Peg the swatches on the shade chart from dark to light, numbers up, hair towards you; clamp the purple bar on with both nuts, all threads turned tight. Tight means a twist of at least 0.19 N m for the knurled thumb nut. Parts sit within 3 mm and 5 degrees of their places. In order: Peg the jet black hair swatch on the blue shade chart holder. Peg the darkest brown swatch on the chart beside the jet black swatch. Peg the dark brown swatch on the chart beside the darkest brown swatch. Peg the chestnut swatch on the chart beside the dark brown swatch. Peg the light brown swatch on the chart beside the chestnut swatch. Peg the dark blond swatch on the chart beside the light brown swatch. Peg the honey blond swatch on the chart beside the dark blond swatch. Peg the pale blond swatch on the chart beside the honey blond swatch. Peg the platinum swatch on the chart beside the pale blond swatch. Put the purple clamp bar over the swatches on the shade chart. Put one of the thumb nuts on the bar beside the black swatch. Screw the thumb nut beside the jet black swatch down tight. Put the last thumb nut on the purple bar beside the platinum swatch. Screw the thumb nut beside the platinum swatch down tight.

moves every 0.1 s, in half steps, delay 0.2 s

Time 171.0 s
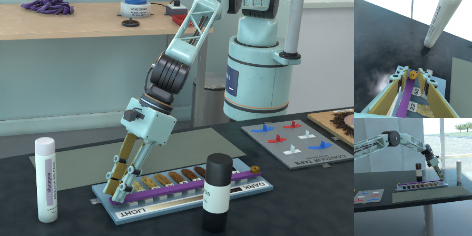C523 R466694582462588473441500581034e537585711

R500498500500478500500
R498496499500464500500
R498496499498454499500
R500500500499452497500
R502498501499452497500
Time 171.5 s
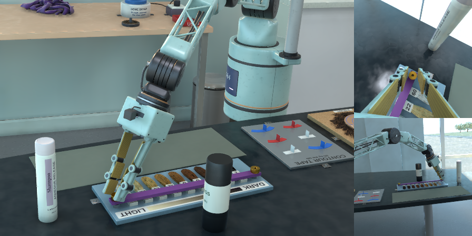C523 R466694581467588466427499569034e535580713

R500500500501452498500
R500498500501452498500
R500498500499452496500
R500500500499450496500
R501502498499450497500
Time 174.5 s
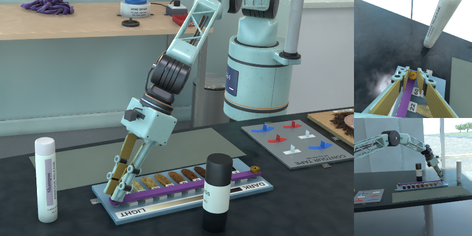C523 R466694582461588472441500581026e537585711

hold
hold
R500500500500498500500
R500498500500486500500
R500496500500472500500
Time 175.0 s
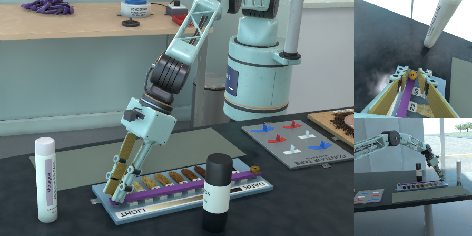C523 R466694582462588473441500581034e537585711

R498494499501460498500
R500498500499454497500
R500500500499450497500
R500498500499452497500
R500500500499452497500
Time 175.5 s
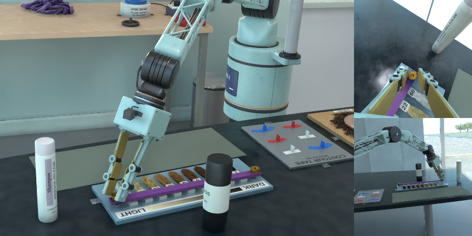C523 R466694581471588463419499559034e533577714

R503502499499452497500
R500498500499452497500
R501500498501450496500
R500502500501450496500
R500502500499456497500
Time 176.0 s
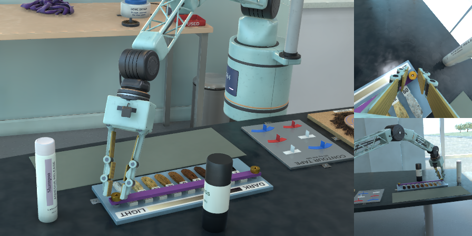C523 R466693581489588454402499520034e524575719

R503502499497464497489
R502502501499480497500
R500502500499492497500
hold
hold
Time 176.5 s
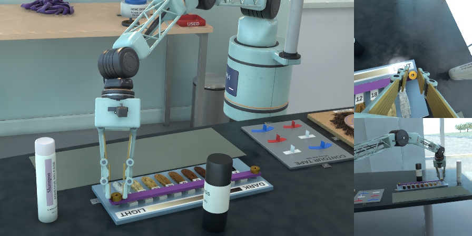C523 R466694582504589454400499490027e517585720

hold
R503498499500504500500
R503500499500516500500
R501502498500530500500
R501502498501542498500
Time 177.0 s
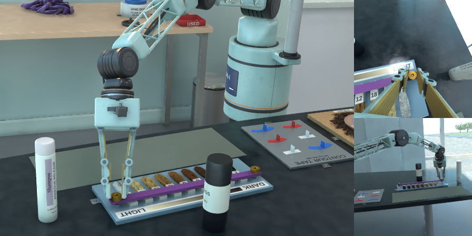C523 R466694582504588453400500492026e516585720

R501502498501546498500
R501500498499546496500
R501500498499546496500
R500500500497546495500
R500500500497546497500
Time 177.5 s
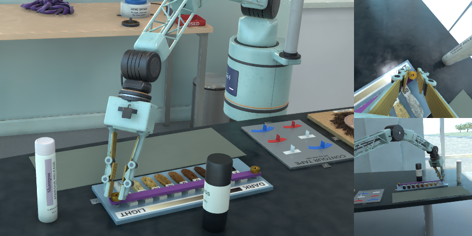C523 R466694582484588456405498531026e525576718

R500500500497546497500
R500500500497546495500
R500500500497546495500
R500500500497542497500
R500500500496534499510
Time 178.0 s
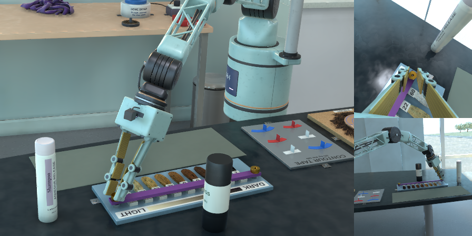C523 R466694582467588467427498568026e534578714

R499500502496518499507
hold
hold
R500502500498496499500
R500500500498482499500
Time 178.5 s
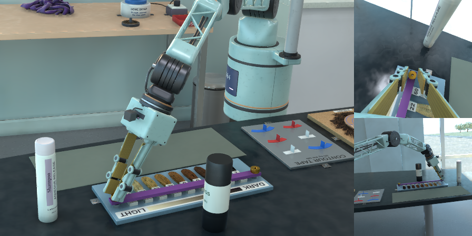C523 R466694582461588473442499581034e537586711

R500496500498468499500
R498494499501458498500
R500498500501452498500
R501500498499450497500
R500496500499452497500
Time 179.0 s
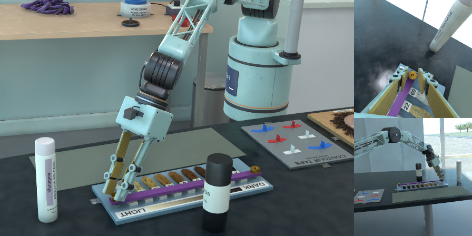C523 R466694582469588465424499565034e534578714

R500500500499452497500
R501500498499452497500
R498498499499452497500
R501500498501450496500
R500502500501452496500
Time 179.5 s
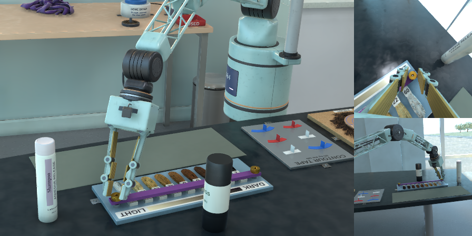C523 R466693581486588455404499527034e526575718

R502502501499456497500
R503500499497466497489
R500502500499482497500
R500502500499494497500
hold
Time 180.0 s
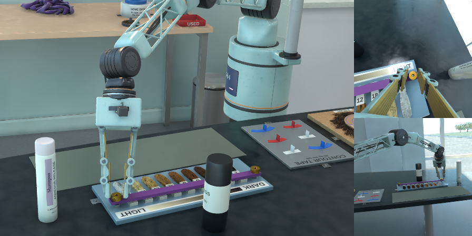C523 R466694582504589454400500491034e517584720

hold
hold
R503500499500506500500
R503502499500520500500
R501502498500532500500
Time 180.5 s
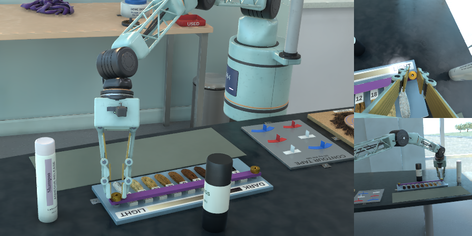C523 R466694582505588453401500490026e516585720

R501502498501542498500
R501502498501546496500
R501502498499548496500
R500502500499546496500
R500502500497544495500
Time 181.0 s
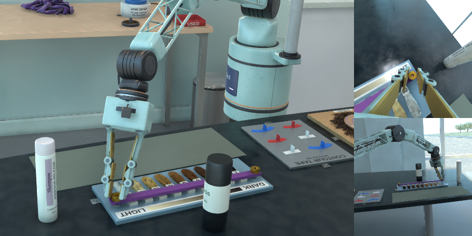C523 R466694581487588455403498524026e523576719

R500502500497544495500
R500502500497548495500
R500502500499548496500
R500502500497546497500
R500502500496540499500
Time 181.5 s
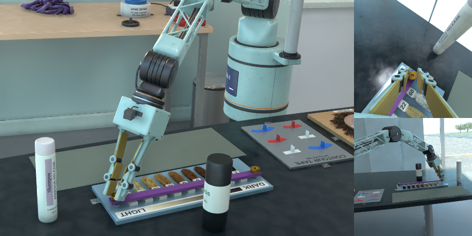C523 R466694581469588465422498563026e533577715

R499502502496530499500
R499502502
R499502502497504497500
hold
hold
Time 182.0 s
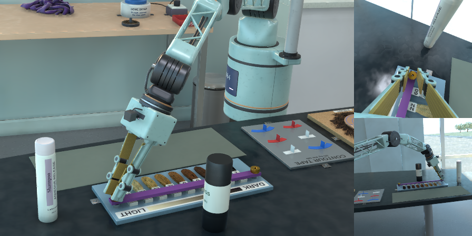C523 R466694582462588473441499581026e537586711

R500502500500502500510
R500502500500502500507
hold
hold
R500498500500494500500
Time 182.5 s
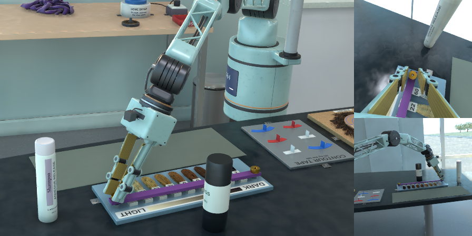C523 R466694582462588473441500581034e537585711

R500498500500480500500
R500494500500466500500
R498494499501456498500
R500498500501452498500
R500500500499452497500
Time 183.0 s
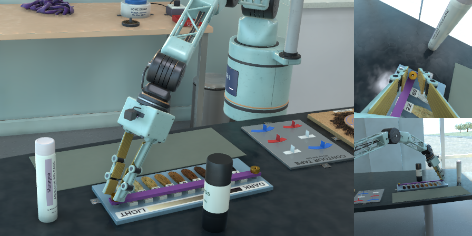C523 R466694582466588467428499570034e536580713

R500498500499452497500
R500500500499452496500
R502502501499452496500
R500498500499452497500
R501500498499450497500
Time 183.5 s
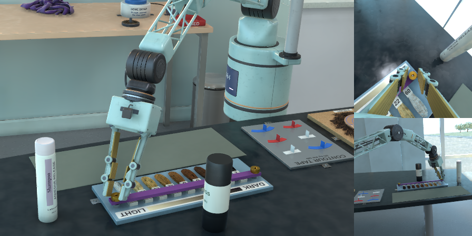C523 R466694581484588456406499533034e527575718

R501502498499452497500
R500502500499458497500
R503500499499470497489
R500502500499486497500
R500502500499496497500
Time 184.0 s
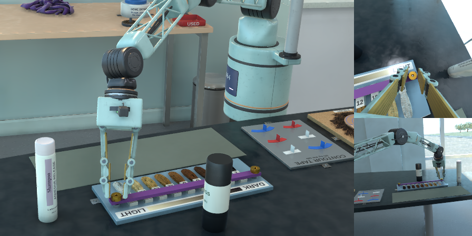C523 R467693581502589454400499493034e518582720

hold
hold
hold
R502500501500508500500
R502502501500522500500
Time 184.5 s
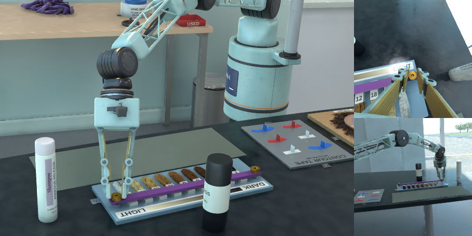C523 R466694581505588453401500489026e516585720

R502502501501536498500
R500502500503544499500
R500502500501548496500
R502502501499548496500
R502502501497546495500
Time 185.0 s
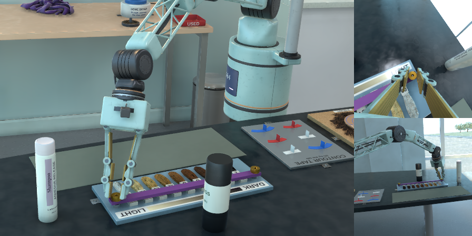C523 R466694581490588454402498517026e522577719

R502502501499544496500
R500502500499546496500
R500502500497546495500
R502502501497548495500
R499502502497544495500
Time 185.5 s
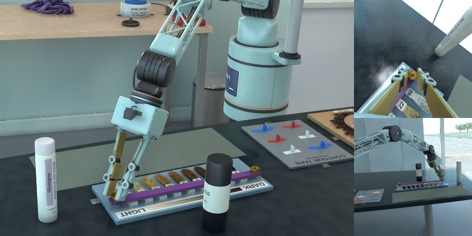C523 R466694581471588463418498557026e531576715

R501502503497540497510
R501502503496528499507
hold
hold
hold
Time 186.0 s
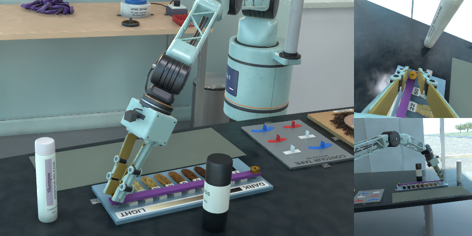C523 R466694582461588474441499581034e537586711

R500500500498490499500
R498498499498478499500
R498494499500464500500
R500496500501456498500
R500498500501452498500
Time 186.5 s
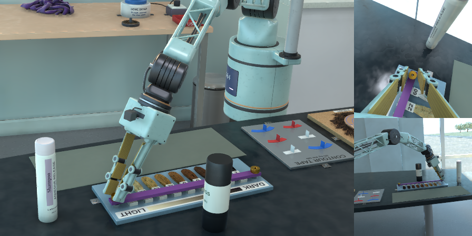C523 R466694582464588469433499574034e536582712

R501498498499450497500
R501500498499452497500
R500500500499454496500
R502498501499452496500
R500500500499450497500
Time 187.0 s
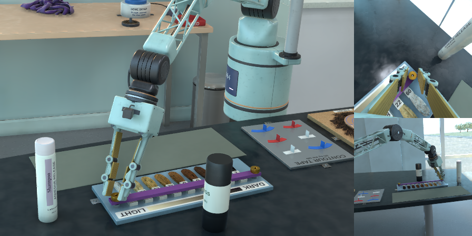C523 R466694581480588457408499540034e529575717

R501502498499450497500
R501502498499454497500
R501502498499460497489
R503500499499472497500
hold
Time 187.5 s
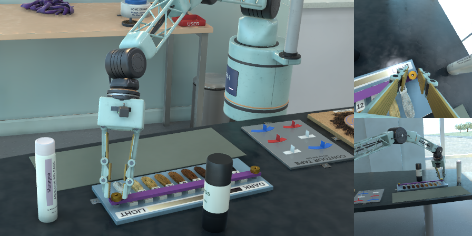C523 R466694581500589453400499498034e519580720

hold
hold
R502504501501512498500
R500504500501526498500
R501504498500538500500
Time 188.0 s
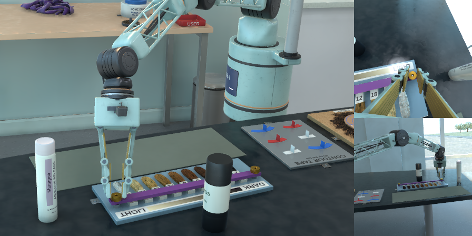C523 R466694582504588453400500490026e516585720

R501504498501544498500
R503504499501548496500
R501504498499548496500
R500504500499546496500
R500504500497544495500
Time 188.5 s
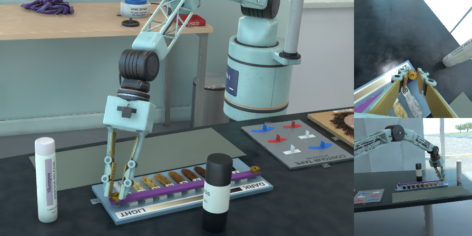C523 R466694581485588456404498528026e524576719

R500504500497546495500
R500504500497548495500
R500504500497548495500
R499504502497544497500
R499504502494538498500
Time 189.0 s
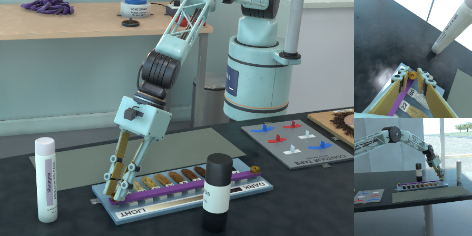C523 R466694581468589466425498566027e533578714

R499504502497524497500
hold
hold
R499502502497502501510
R500502500500498500506
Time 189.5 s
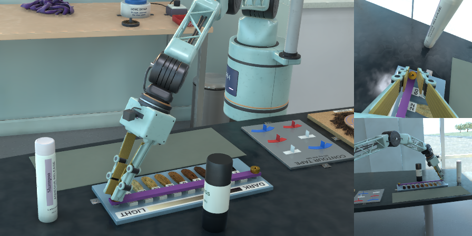C523 R466694582463589472441500580027e537585711

R500500500501486498500
R500498500501472498500
R497494501500460500500
R500498500501452498500
R501498498499450497500
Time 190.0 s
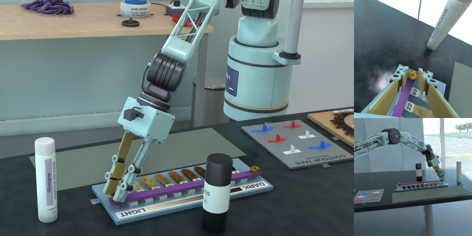C523 R466694582466588467430499571033e536581712

R500496500499452497500
R500500500499452497500
R501500498499452497500
R498500499499452497500
R500500500499450496500
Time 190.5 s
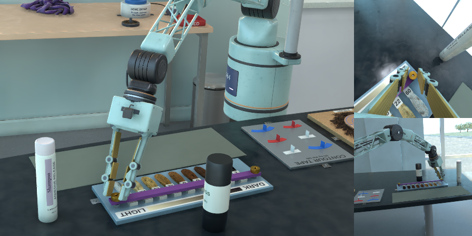C523 R466694581482588456406499535033e528575717

R500502500499452496500
R500500500499458497500
R501500498499468497489
R501500498499482497500
R500504500499500497500
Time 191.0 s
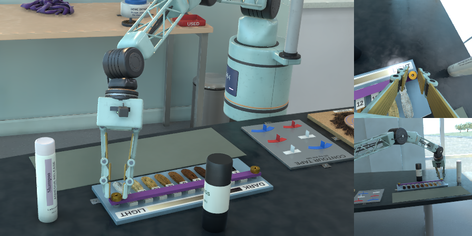C523 R466694581501589454400499495033e518581720

R502500501498518499500
R502500501500534500500
R502500501503544499500
R502500501503548499500
R502498501501548498500
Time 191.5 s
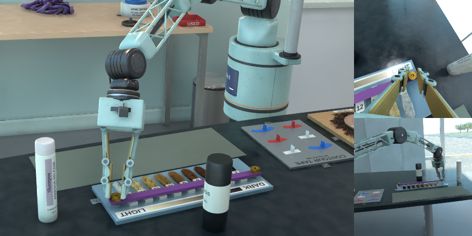C523 R466694581496588453400499507027e519580720

R502498501499546496500
R502498501498544493500
R501498503497546495500
R501498503497548497500
R501500503497548495500
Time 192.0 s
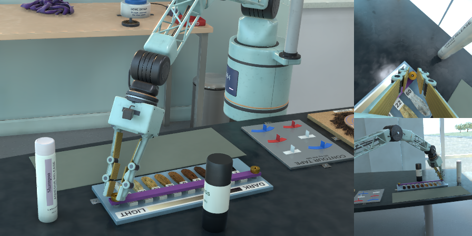C523 R466694581476588460413498548026e529575717

R501500503498546493500
R501500503497542497500
R501500503496528499510
R501498503496512499506
R499498502499494497500
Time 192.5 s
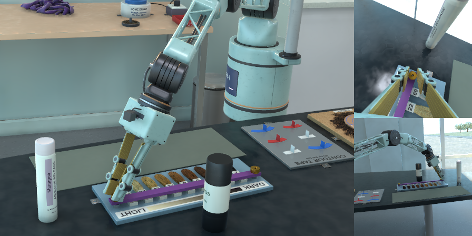C523 R466694581462588472439498579027e536584711

R500498500499478497500
R498498499499466497500
R500498500499456497500
R503500499501452498500
R500498500499450497500
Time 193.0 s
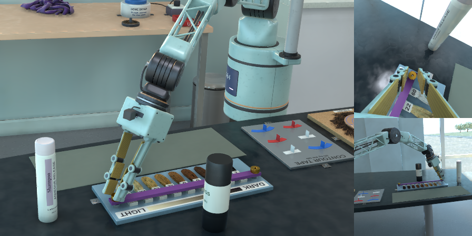C523 R466694582467588466427499569033e535580713

R500498500499452497500
R500500500499452497500
R501500498499452497500
R498500499499450497500
R500500500499450497500
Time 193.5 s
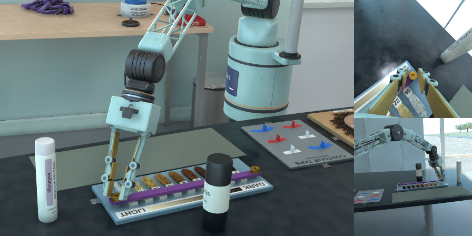C523 R467694581484588456405499531033e527575718

R500504500499456496500
R503502499499462497489
R501502498499474497500
hold
R500500500499510497500
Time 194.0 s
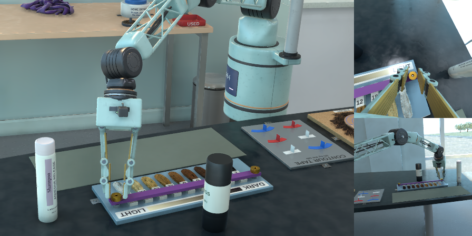C523 R467694581503589454400499492033e518583720

R502500501500528500500
R502500501500540500500
R502500501501546498500
R500500500501548498500
R502500501501548496500
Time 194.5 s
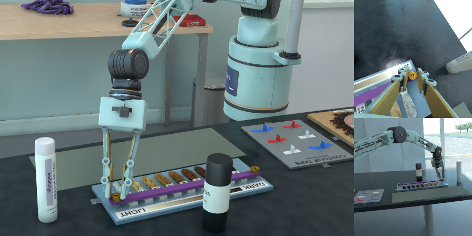C523 R466694581493588453401499512027e520579720

R502500501499546496500
R502500501497546495500
R500500500497546495500
R499500502497548495500
R501500503497548497500
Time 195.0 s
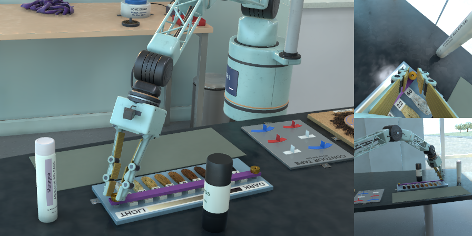C523 R466694581474588461415498553027e530575716

R501500503497542497500
R501500503497536497500
R499500502497522497500
hold
hold
